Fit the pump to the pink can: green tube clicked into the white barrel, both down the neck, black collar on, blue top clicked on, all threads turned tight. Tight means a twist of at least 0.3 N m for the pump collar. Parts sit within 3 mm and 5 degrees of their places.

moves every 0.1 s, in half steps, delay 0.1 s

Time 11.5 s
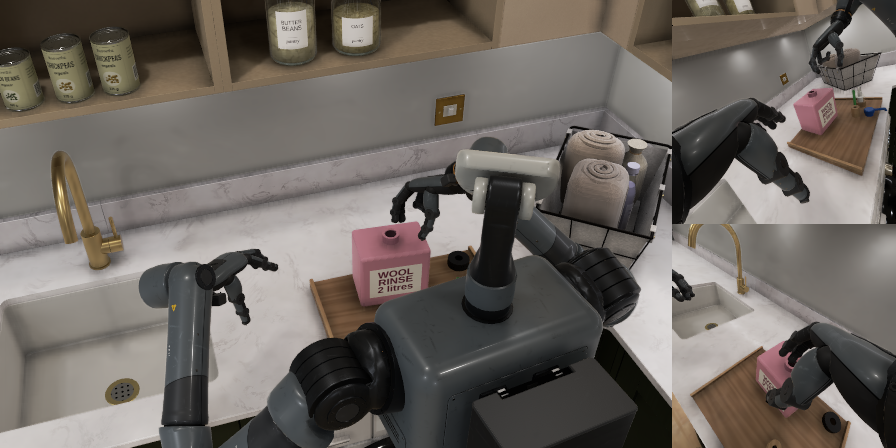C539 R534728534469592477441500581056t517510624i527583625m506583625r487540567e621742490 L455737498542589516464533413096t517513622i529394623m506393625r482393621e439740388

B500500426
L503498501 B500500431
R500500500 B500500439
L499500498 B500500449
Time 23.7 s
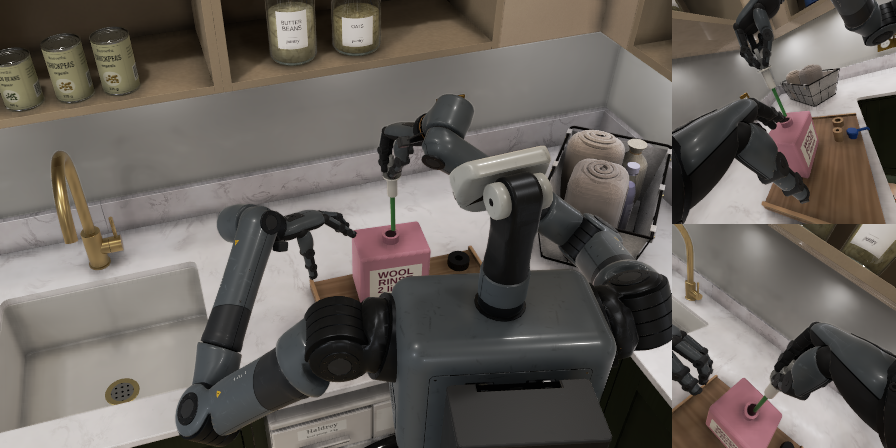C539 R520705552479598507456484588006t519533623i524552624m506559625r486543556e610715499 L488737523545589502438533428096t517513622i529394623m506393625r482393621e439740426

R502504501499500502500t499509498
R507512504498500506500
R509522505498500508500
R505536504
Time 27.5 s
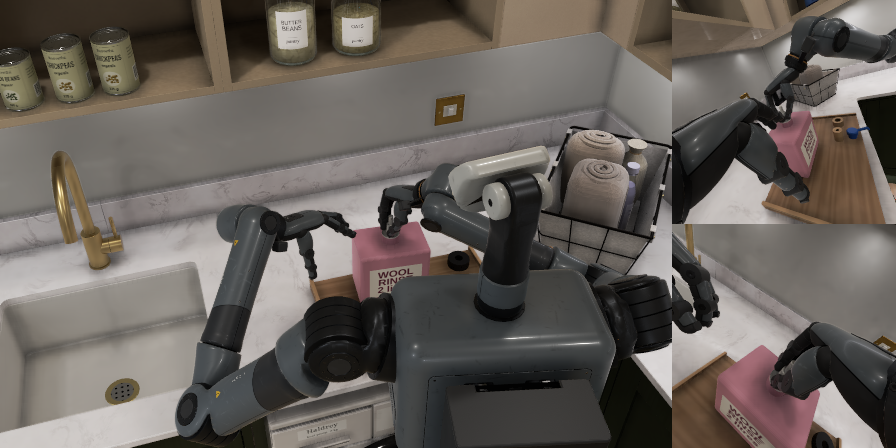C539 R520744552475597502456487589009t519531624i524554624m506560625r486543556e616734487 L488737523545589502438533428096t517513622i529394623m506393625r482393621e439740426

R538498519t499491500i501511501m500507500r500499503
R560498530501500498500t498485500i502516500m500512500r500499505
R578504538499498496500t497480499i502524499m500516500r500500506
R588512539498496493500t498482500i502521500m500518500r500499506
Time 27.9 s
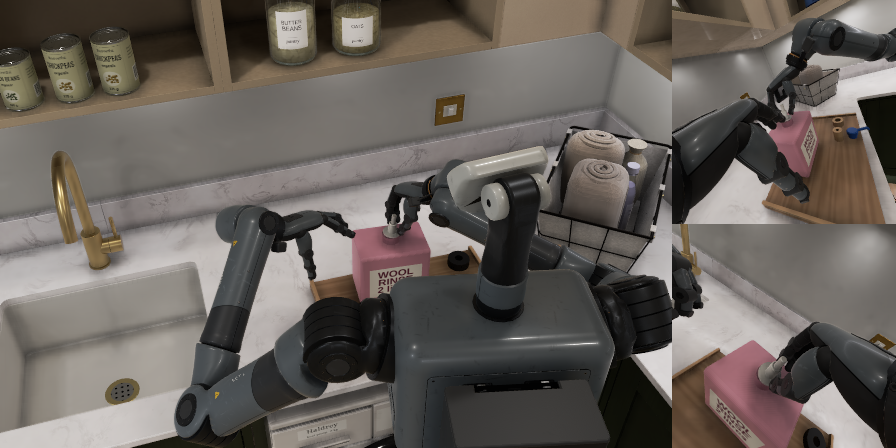C539 R527744556476597502456487589026t519523624i525565625m506567625r487542559e621734486 L487737523545589502438533428096t517513622i529394623m506393625r482393621e439740426

R592522540499494489500t499484500i502519500m500518500r500499505
R590528540501492485500t500487500i501514501m500517500
R584538538501492485500t500493500i501509500r500499502
R577550534501492485500
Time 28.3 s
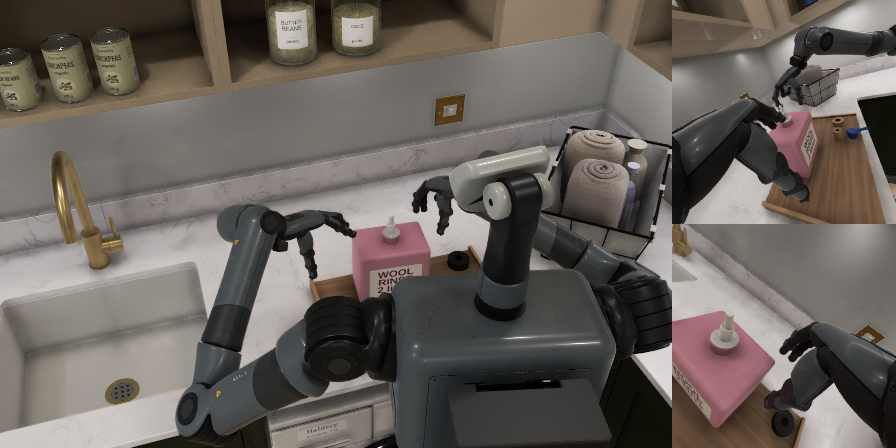C539 R547748565484599500451492587070t517503624i527590625m506588625r487541565e630731484 L488737523545589502438533428096t517513622i529394623m506393625r482393621e439740426

R569568529501492484500
R549586522501492484500r500500501
R529592514500492487500e502508492
R513590504501494490500
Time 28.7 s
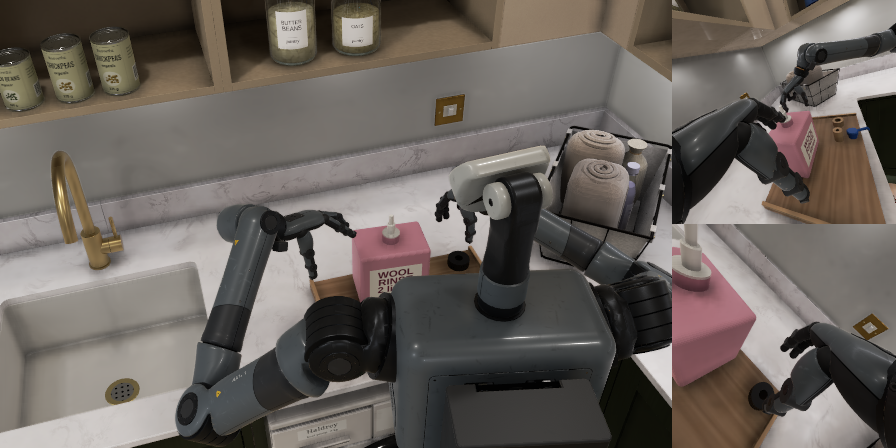C539 R562763571495600500445497584078t517499624i528594625m506594625r487540566e635730482 L488737523545589502438533428096t517513622i529394623m506393625r482393621e439740426

R504576501
R501556498501500496500
R501532498501500498500
R500514500
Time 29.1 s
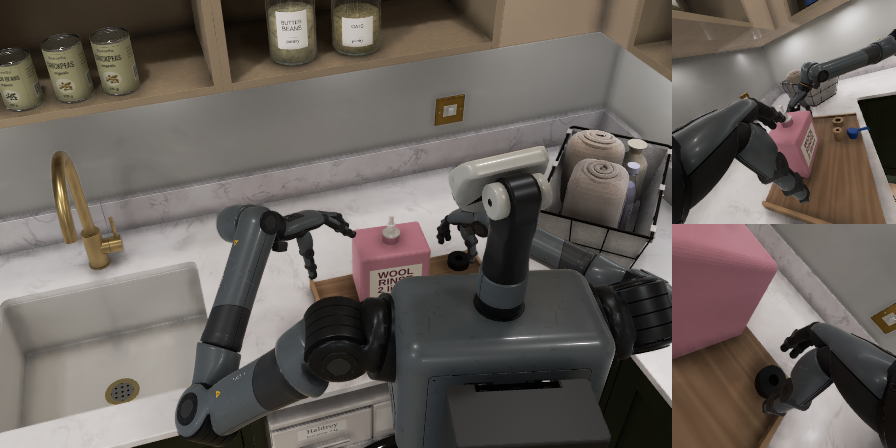C539 R564779572500600500443500582078t517499624i528594625m506594625r487540567e633734481 L488737523545589502438533428096t517513622i529394623m506393625r482393621e439740426

hold
hold
R500514500t500501500i500498500m500499500
R500528500t500507500i499492500m500493500
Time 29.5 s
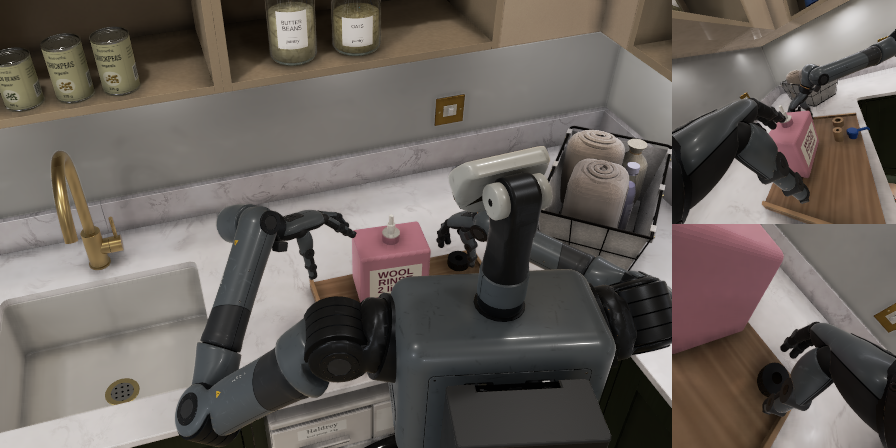C539 R564781572501600501443500582078t517499624i528594625m506594625r487540567e633734481 L488737523545589502438533428096t517513622i529394623m506393625r482393621e439740426

R500534500t500511500i499487500m500488500
R500530500t500511500i499487500m500488500
R502518501t500511500i499488500m500488500
R501506498t500510500i499488500m500488500
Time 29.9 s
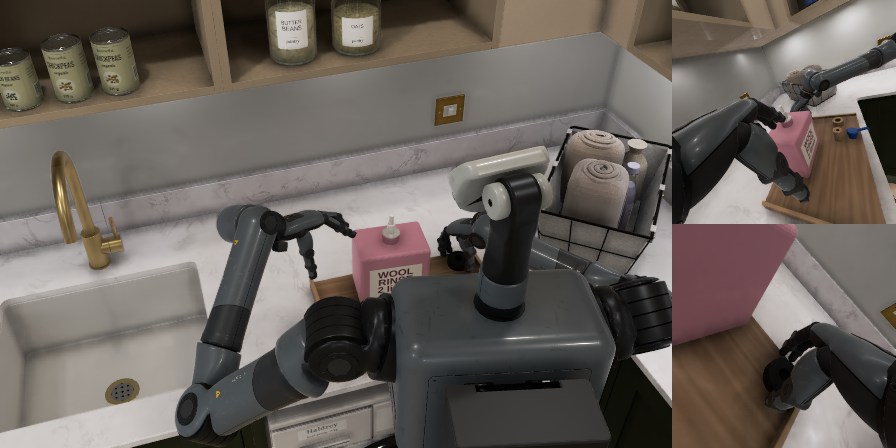C539 R564787572500600501443500582058t517509624i527582625m506584625r487540567e631736480 L488737523545589502438533428096t517513622i529394623m506393625r482393621e439740426

Rt500510500i499488500m500488500
Rt500498500i500500499m500495500
Rt502515498i500495499m500495498r500500498
Rt503532493i499488497m500489496r500500497
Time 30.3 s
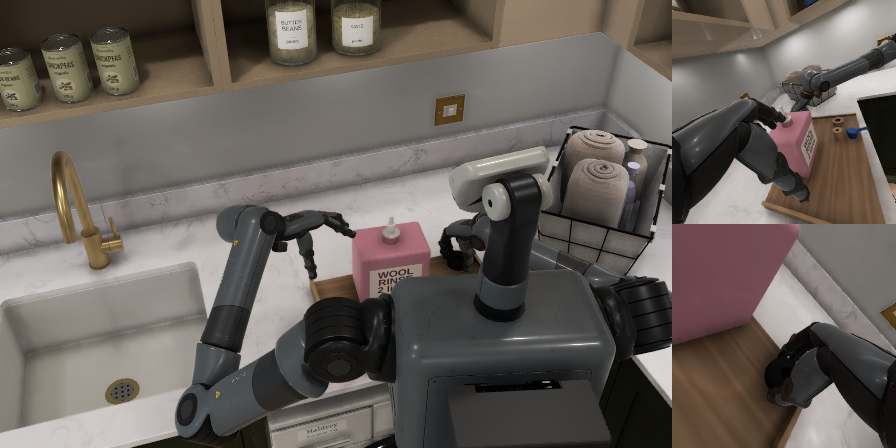C539 R564787572500600501443499582046t516512624i526574625m506576625r487540567e631736480 L488737523545589502438533428096t517513622i529394623m506393625r482393621e439740426

Rt505544486i498481495m500483493
Rt504542487m500483494r500500497
Rt505543486i498477494m500478493r500500497
hold
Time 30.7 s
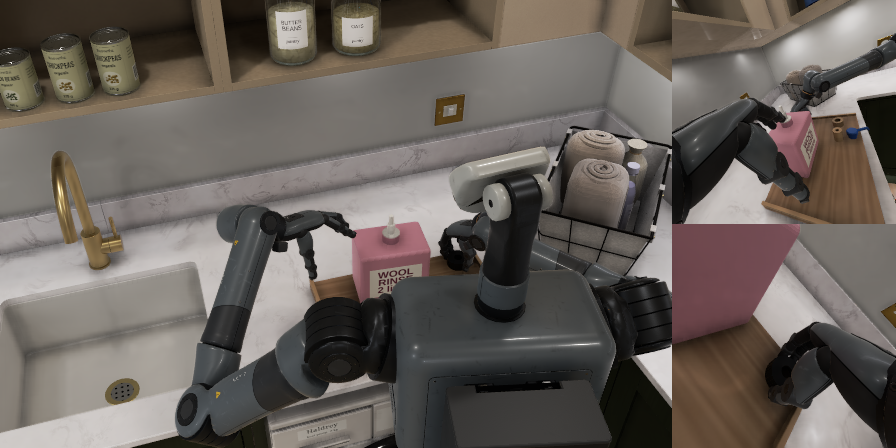C539 R564787572500600501443500582043t516516623i526574624m506576624r487540564e631736480 L488737523545589502438533429096t517513622i529394623m506393625r482393621e439740426

R502502501r500500497 L501502503
R502488501 L507510504504498501500
R502466501500496500500 L516522507510492503500
R499432502502484501500t505543485r500501497 L527538509521484507500
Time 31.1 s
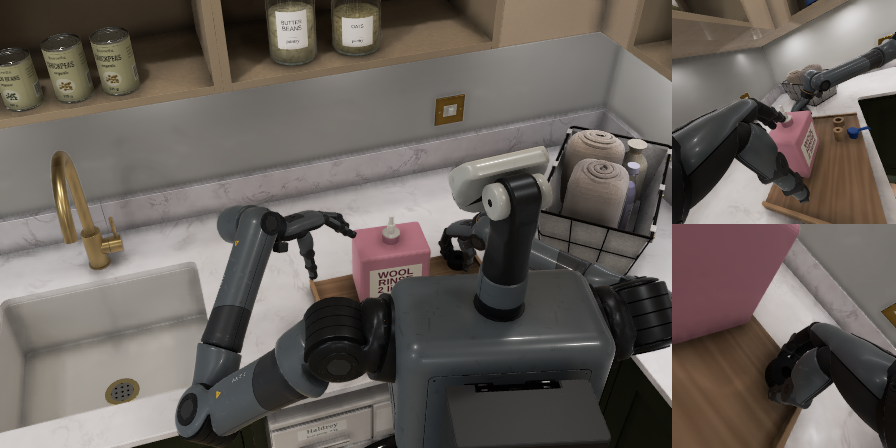C539 R564787572501600500443500582043t516515624i526574624m506576624r487540560e631736480 L488738523545589503439533428096t517513622i529394623m506393625r482393621e439740426

R500410500502472501500 L534548511532478512500
R501396498500458500500 L538552512536474514500
R500388500498444499500 L538548512534476513500
R494386498499432502500r500501499 L530538512527484509500
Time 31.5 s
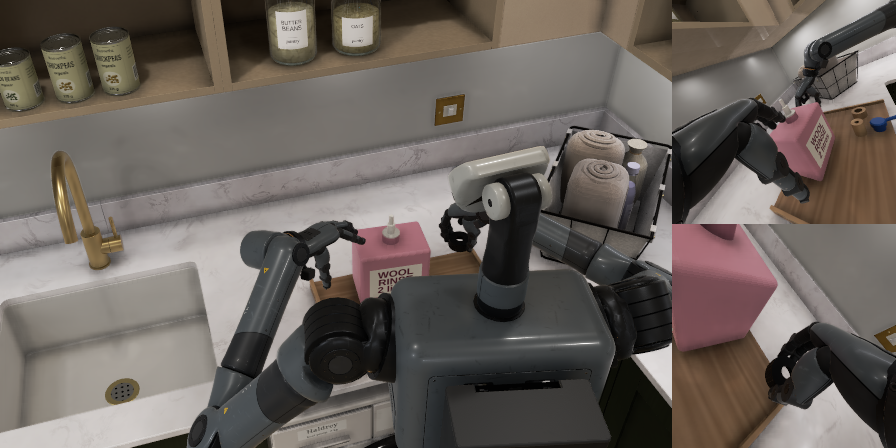C539 R564770572500600502428499569043t516516624i526574625m506576625r487541558e636728484 L494748527536590527446543428096t517513622i529394623m506393625r482393621e446746416

R483388494499426502500 L520526509515490505500
R461396485499422502500 L509516505
R438408476499418502500 L502506501502498501500
R419430465498418499500 L498502499
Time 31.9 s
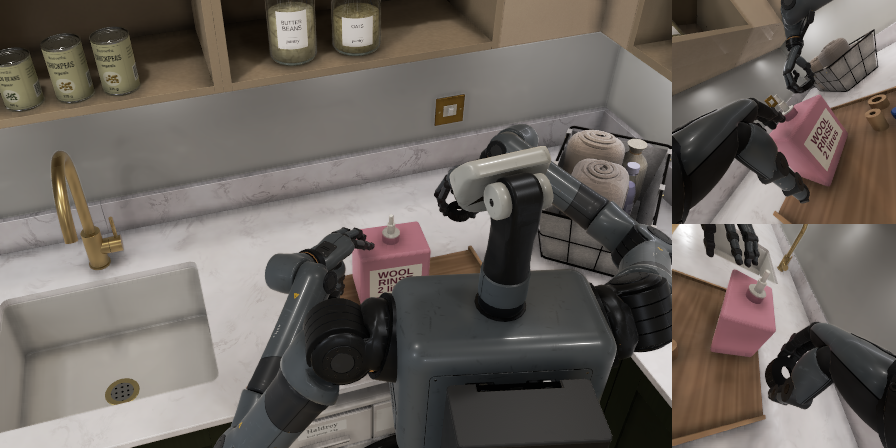C539 R560746571499600502403499524043t516516624i526574625m506576625r486542557e632715493 L499753529528587541450550429096t517513622i529394623m506393625r482393621e453751411

R406450459500422500500
R399468455500428500500
R399478455500434500500
R407484457500446500500
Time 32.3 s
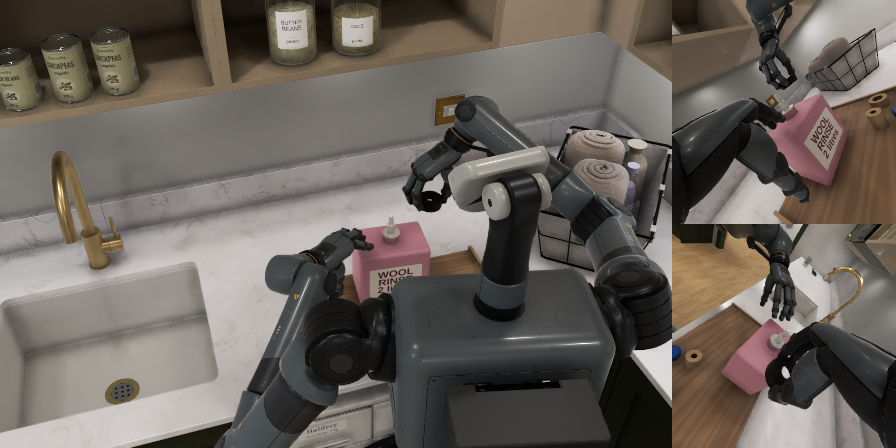C539 R541735562499600501406500466043t516516624i526574625m506576625r486542557e612705502 L499754529528587541450550429096t517513622i529394623m506393625r482393621e453751411

R416488462500460500500
R438492471500476500500
R462496481500486500500
R484500493
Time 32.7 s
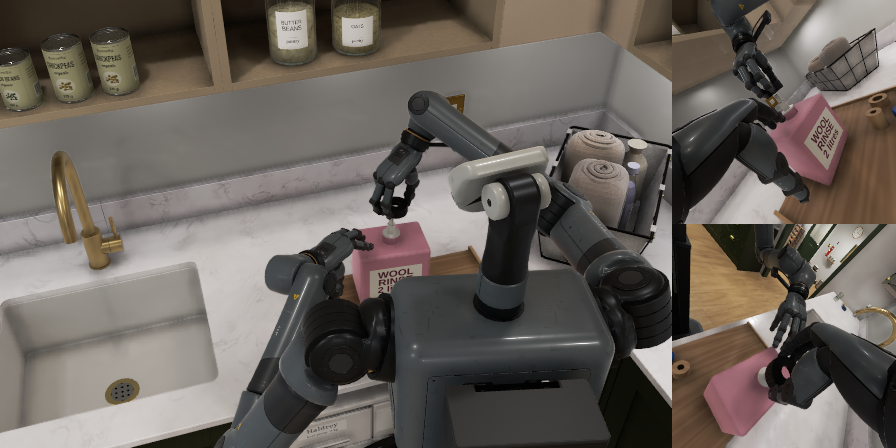C539 R523732554499600501421500439043t516516624i526574625m506576625r486542557e594698503 L498754529528587541450550429096t517513622i529394623m506393625r482393621e453751411

hold
hold
hold
R503512497 L502510501
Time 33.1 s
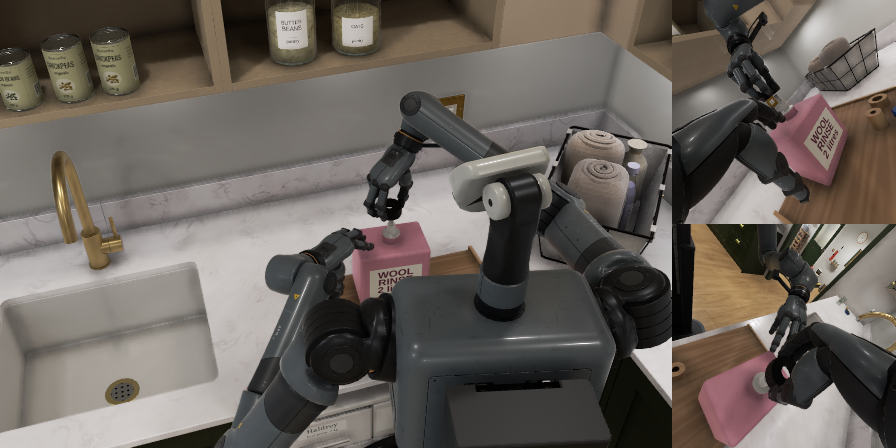C539 R521732553499600501423500437043t516516624i526574625m506576625r486542557e592698503 L499754529528587541450550429096t517513622i529394623m506393625r482393621e453751411

R506526494501500498500 L506518502
R506538496 L506520502
R503542497 L506518502
R501538498t507543485r500501500 L502516501
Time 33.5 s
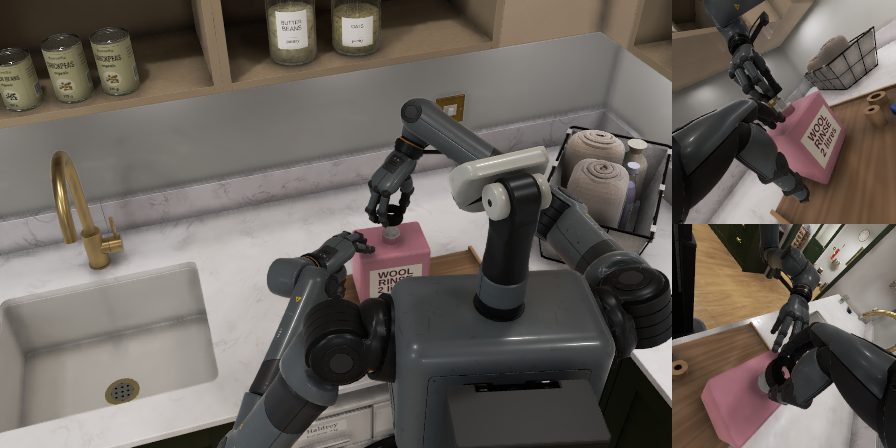C539 R522738553500600501423501437043t516516624i526574625m506576625r486542557e593702502 L500757529528587541450550429096t517513622i529394623m506393625r482393621e454751410

R498526499e500506500 L500514500
R498522499 L500512500
R502522501 L501512498
R502522501 L500510500499500502500
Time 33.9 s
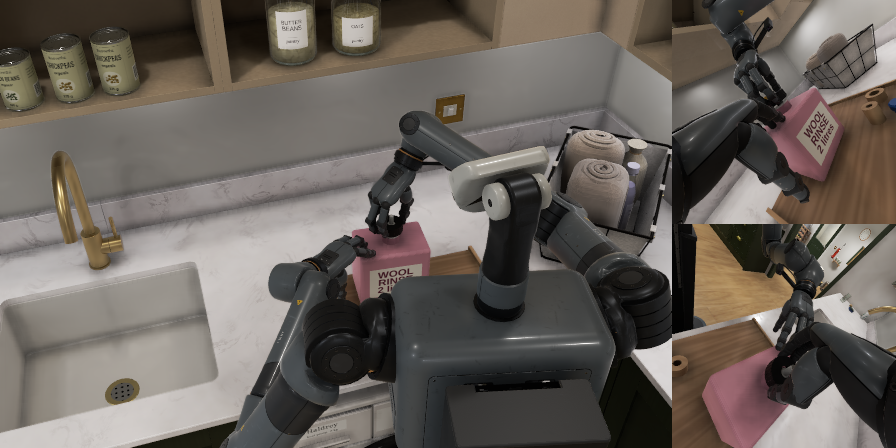C539 R522744552500600501423501437043t517516624i526574625m506576625r486543557e593703502 L500759530528586542450550429096t517513622i529393623m506392624r482393621e454751410

R500518500
R500512500 Li500502501m500503501
L500508500i500503501
Lm500504501
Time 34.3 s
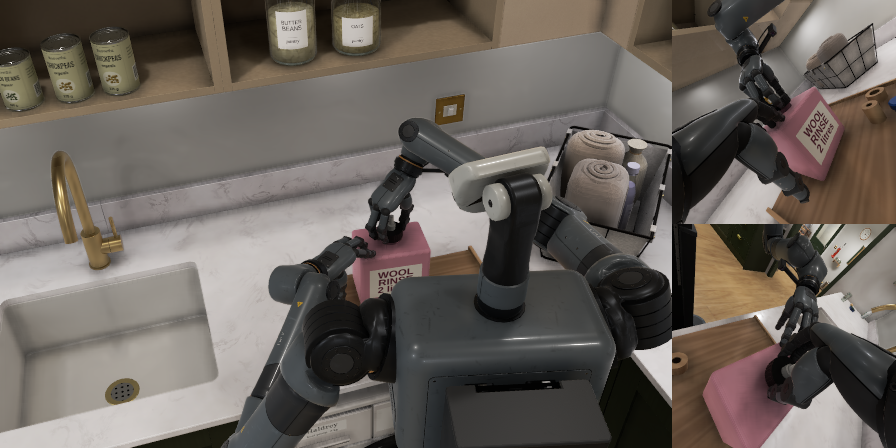C539 R522747552500600501423501437043t518516624i526574625m506576625r486543557e593705502 L500760530528586542450551430096t517513622i529392623m506391624r482393621e454751409

hold
Li500504502
L500510500m500505502
Rt504543485 L500512500
Li500504502m500506502
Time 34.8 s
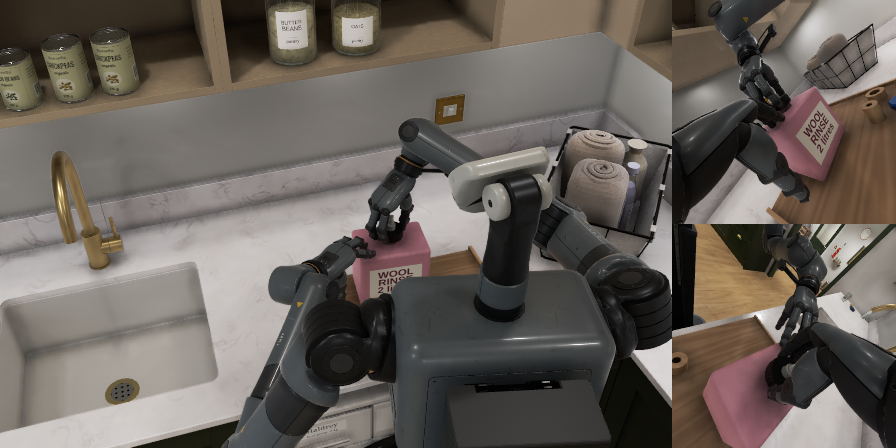C539 R522747552500600501423501437043t517516624i526574625m506576625r486543557e593705502 L500760529528586543450551430096t517513622i529393623m506391624r482393621e454751409

hold
hold
R500502500498522499500 Li499505502m500507501
R500502500498548499500
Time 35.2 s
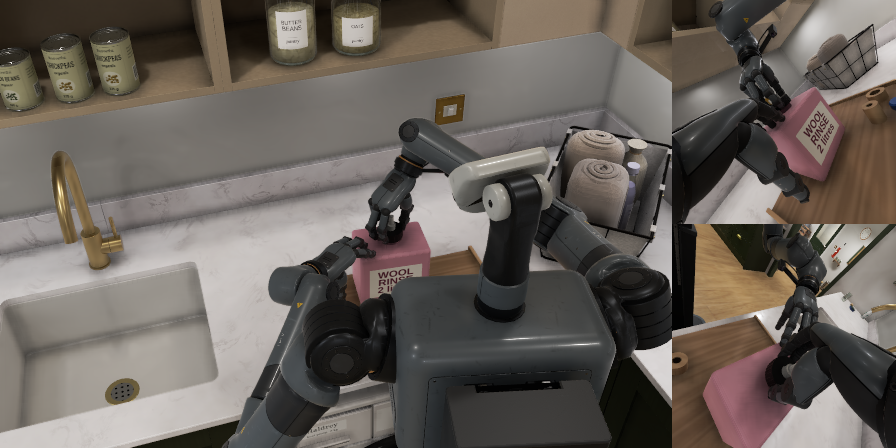C539 R522747552500600501421501438043t516516624i526574625m506576625r486543557e595706502 L500760529529586543451552430096t517513622i529393623m506391624r482393621e455751409

R500502500501576498500 L502512501
R500502500501596498500e594546482 Li499506502m500508502
R500502500498608499500
R501502498498608499500
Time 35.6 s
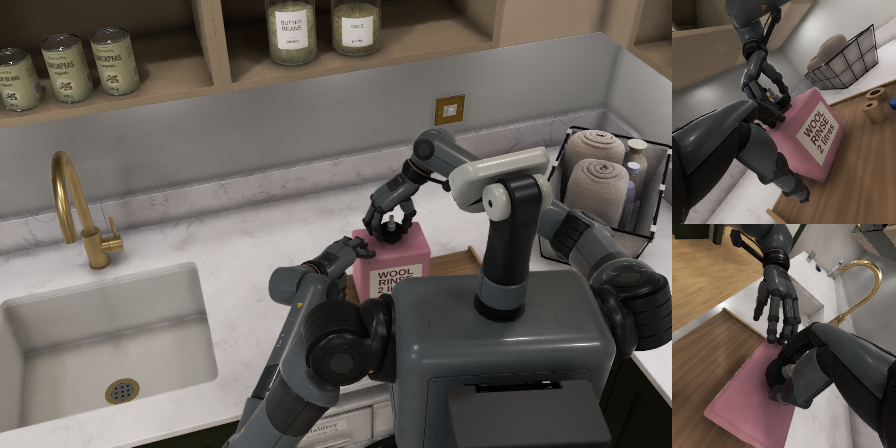C539 R522747552502600501401502483042t515516624i526574625m506576625r486543557e609714500 L500760530529585543451552430096t517513622i529393623m506392624r482393621e455752409

R501502498500608500500 L500512500495500503500
R499502497501608498500
R498502499499610497500 Lm500508501
R498502499499610497500t508542485m500477492 Li499506502
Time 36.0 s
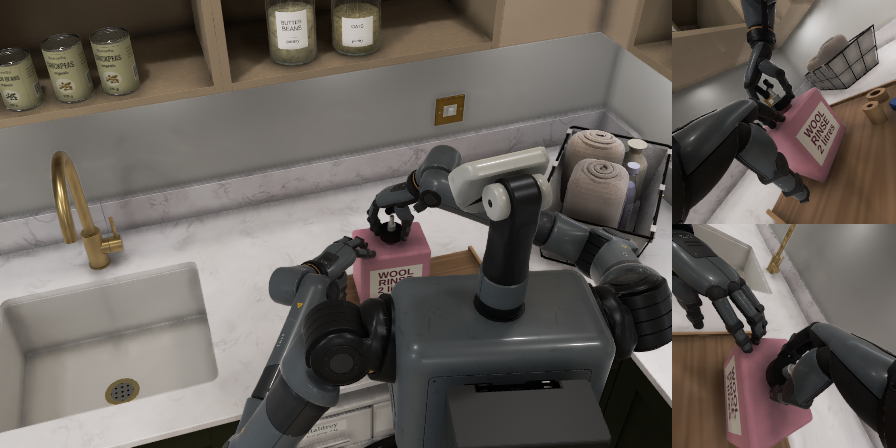C539 R521748552501600500419501559042t514516623i526574625m506577625r486543557e618720495 L500760530529585543451552430096t517513622i529394623m506392624r482393621e455752409

R496502499499610497500
R496504501499610497500
R494504498499608497500e412494505
R492504498499608497500e417460517 Lm500507502
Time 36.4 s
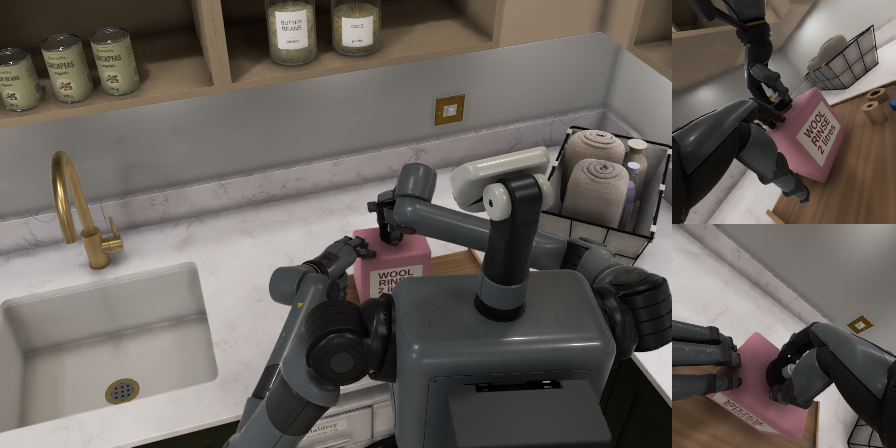C539 R521748552499600499486501599042t515516623i526574625m506576625r486543557e606724495 L500760530529585544451552430096t517513622i529394624m506393624r482393621e455752409

R492504498497608497500e418428526
R492504499497604497500e415420521 L496514499i500504501
R492504499497586497500t508541486i498476493e422440506
R490504497498562499500e441454500
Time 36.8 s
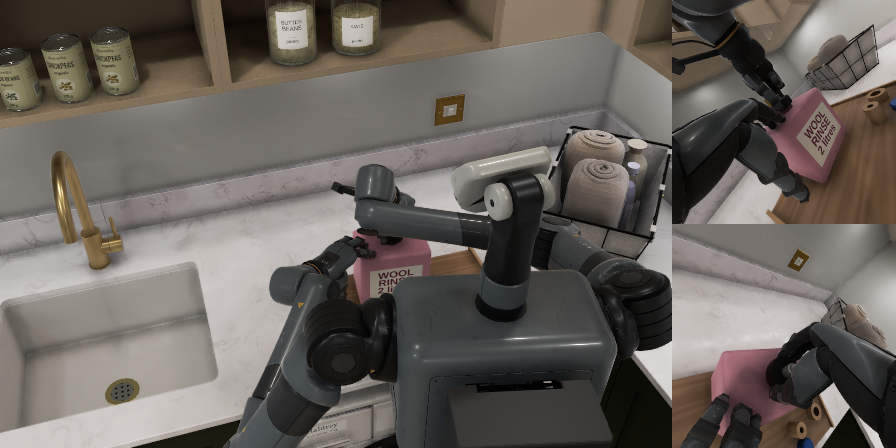C539 R521748553499600500561500579042t515517623i526574625m506577625r486543557e590712499 L500760530529585544451552430096t517513622i529395624m506393625r482393621e455751409

R490502497497534501500e466470500
hold
hold
hold
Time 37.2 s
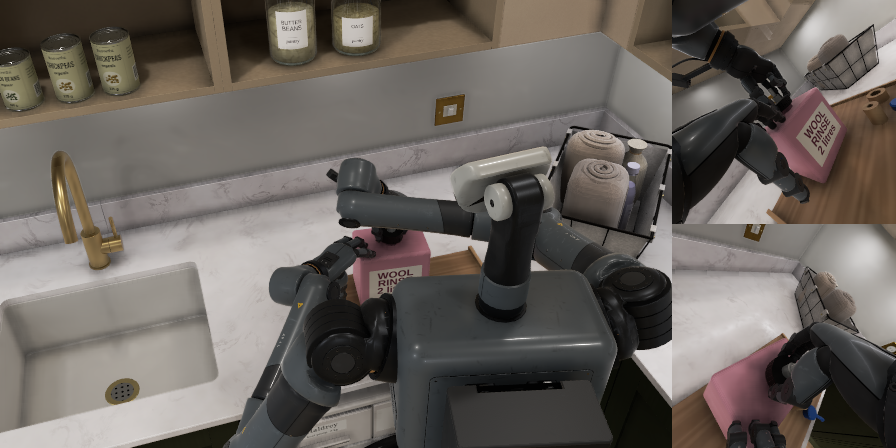C539 R521747553500600500582500558042t517517624i526575625m506577625r486543557e582706499 L500760529529585544451552430096t517513622i529395623m506393625r482393621e455751409

Rt503522496i499487498m500488497
R492500499t499500500i500499500m500499500e499490504 L499514502i499505501
R492502499t500499500i500501500m500501500e503484505 Li499506501m500506501
R490504499497496501500t500498500i500501500m500501500e505484504 Li499508502
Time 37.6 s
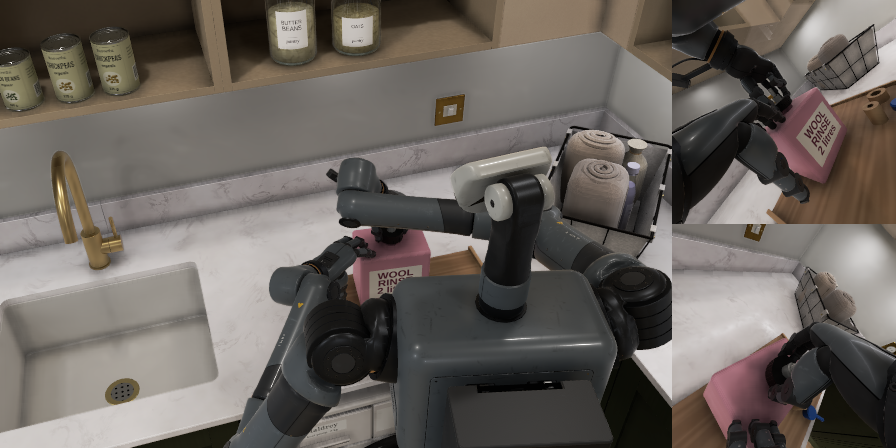C539 R521747553500600500581500558045t516515624i526576625m506578625r486543557e583705499 L500760530529585544451552430096t517513622i529395623m506394625r482393621e455751409

R492504498499478502500t501498500i500501500m500501500e522484511
R494502498499454502500t500497500i500501500m500501500e548486515 Li499509503
R496500499499424502500t500492500i501506500m500506500r500498504 Li499511503
R496500499499404502500t500491499i501510499m500510499r500497506 Li499512503
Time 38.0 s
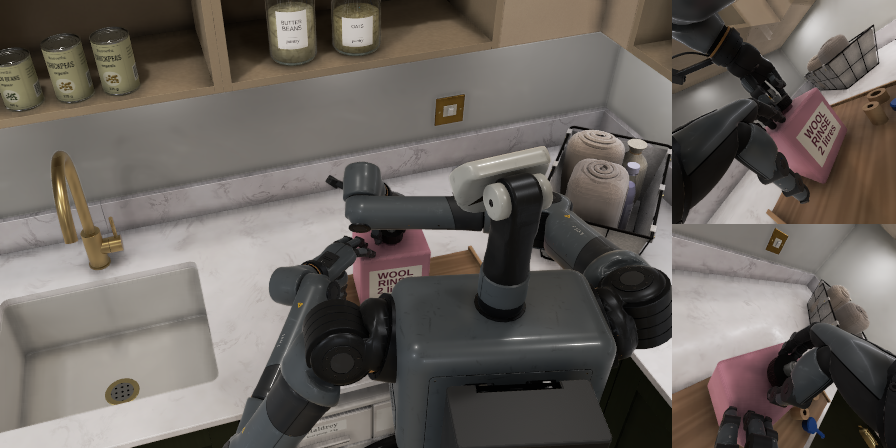C539 R520748552500600500565501576051t517513624i527580625m506582625r486543557e588702501 L500760530529585544451552430096t517513622i529396624m506394625r482393621e455751409

R501500498499394502500t500494500m500510499r500497507e604488509 Li499513503m500505501
R503500499499392502500t500498500i500503500m500503500r500499506 Li499514503
R503500499499392502500i500499500m500497500r500500504e594484495
R502500501499392502500m500495500 Lm500504501
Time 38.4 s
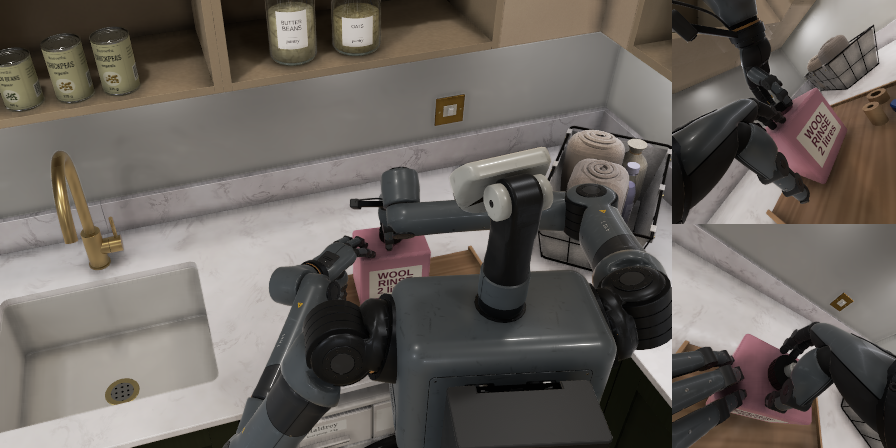C539 R520748551500600499493501600067t517506623i527588625m506591625r487540565e609700503 L500760530529585544451552430096t517513622i529397624m506394625r482393621e455752409

R504500501499394502500 L496516499
R503500503501394503500r500500501 Li499512503m500503501
R503498505501402504500e527476496 Lm500503501
R503498505499410504500 Lm500502501
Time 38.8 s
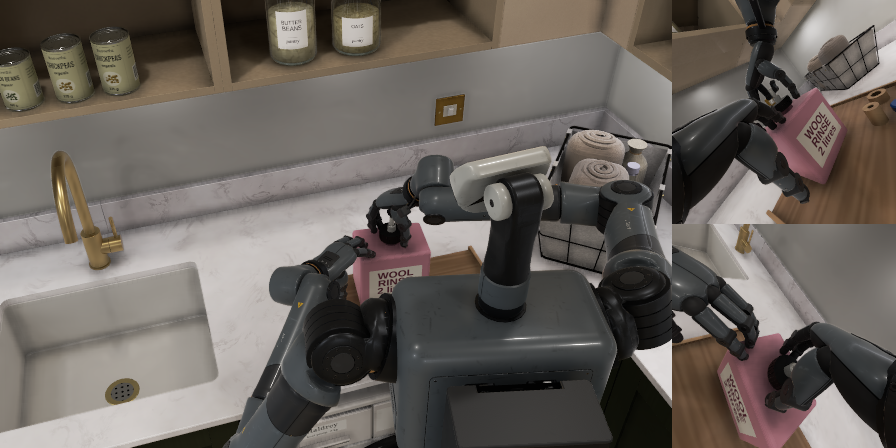C539 R522748551502600500424501565064t517506624i527587624m506587624r487540566e623697501 L500760530529585544451552430096t517513622i529397624m506394625r482393621e455751409

R501498504499414502500 Li499513503
R500500506500414500500
R500500506500412500500
R501500504499404502500 Lm500502501
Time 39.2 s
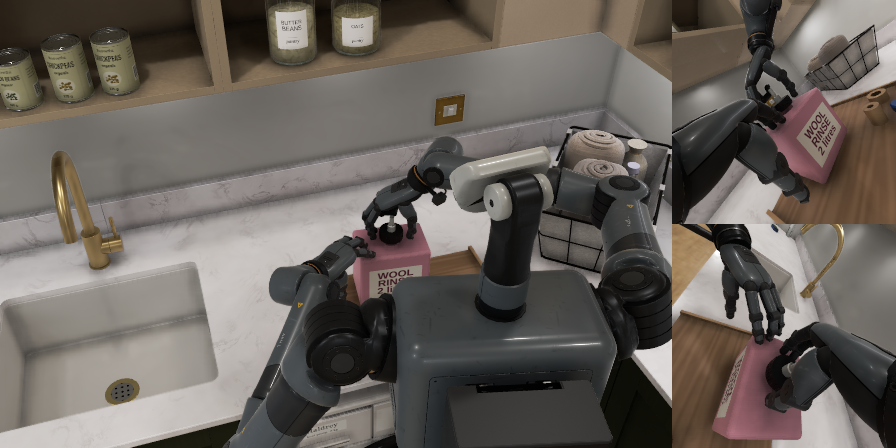C539 R522748552502600501400501506064t517506624i527587624m506587624r487540567e620695502 L500760530529585544451552430096t517513622i529396624m506394625r482393621e455751409

R499500504499400502500
R499502504499416502500
R499502502500438500500
R499500502501466498500 Lm500502500
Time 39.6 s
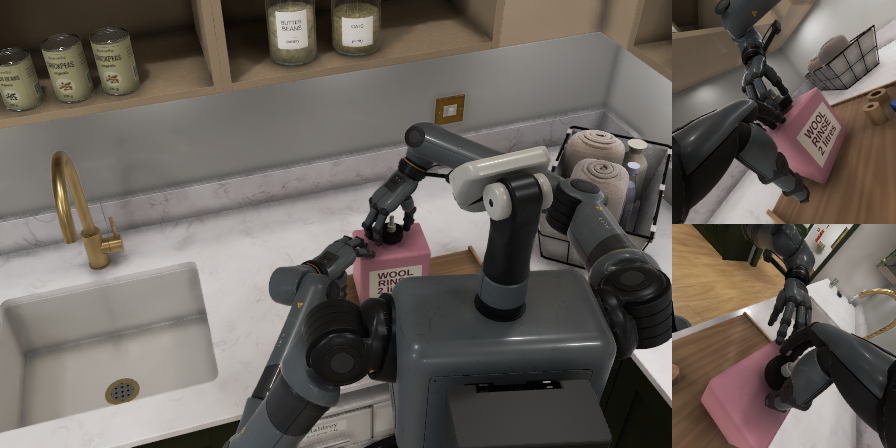C539 R522748552500600501417500445064t517506624i527587624m506587624r487540567e602697504 L500760530529585544451552430096t517513622i529396624m506394625r482393621e455751409

R499500502501488498500
Lm500501500
hold
Lm500501500
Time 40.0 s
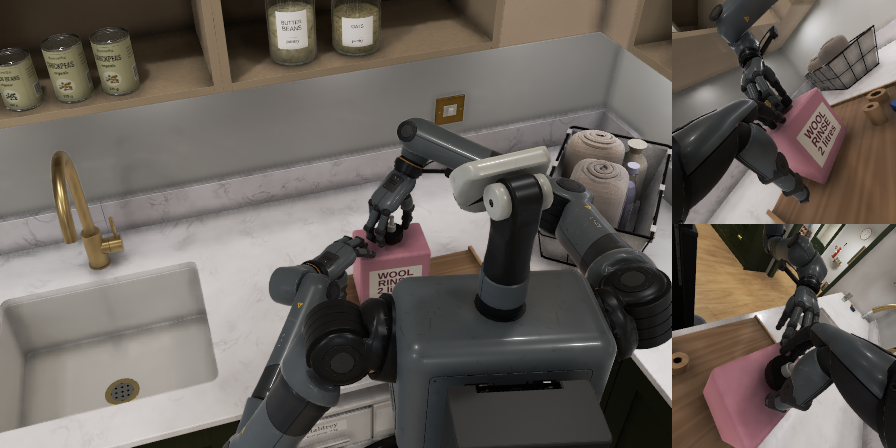C539 R522748552500600501423501437064t517506624i527587624m506587624r487540567e595696504 L500760530529585544451552430096t517513622i529397624m506394625r482393621e455751409

hold
R499502504 Lm500501500
R499502504
R497502503
hold
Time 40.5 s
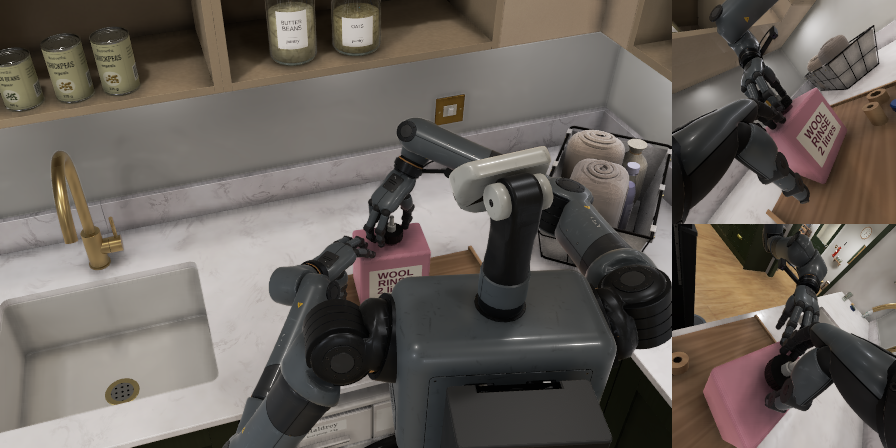C539 R522748552501600501423501437064t517506624i527587624m506587624r487540567e595696504 L500760530529585544451552430096t517513622i529396624m506393624r482393621e455751409

hold
hold
R499500502t500506500i499494500m500494500 Lm500500501
Rt500511500i499488500m500489500
Rt500512500i499487500m500488500
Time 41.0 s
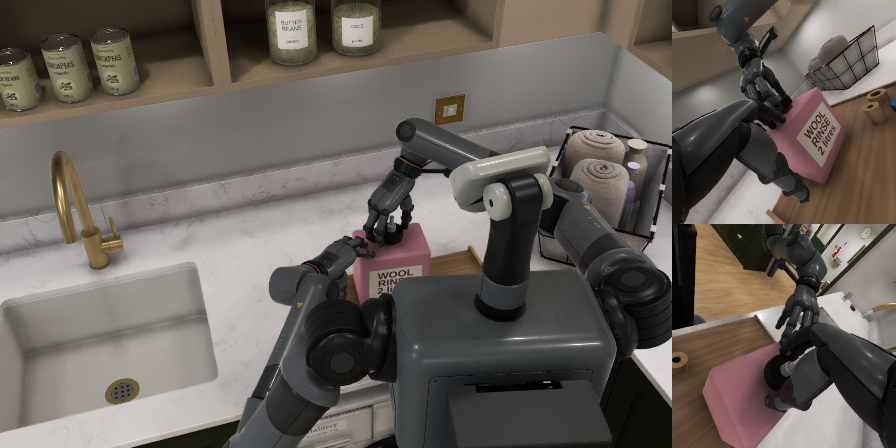C539 R522748552501600501423501437062t517507624i527586624m506586624r487540567e595696503 L500760530529585544451552430096t517513622i529396624m506393624r482393621e455751409

R499502502500502500500t500511500i499488500m500488500 Lm500501500
R499502502500514500500t500499500i500500501m500498500
R501502503498532499500t501515498i500494499m500495498r500500499
R501502503498550499500t503532492i499486497m500488495r500500497e571502500
